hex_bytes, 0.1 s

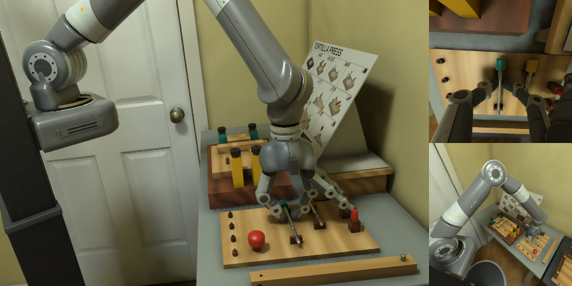R 116 421 625, 0 100 0, 100 0 2, 9, tips 0 -18 176, 30 125 157, 0 15 178, -30 124 158. Base. Camera 461, -4 36 93, 99 11 0

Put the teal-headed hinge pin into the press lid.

8057F7809800800800FFA80081C7FF8008008008007DB802800800800800800800
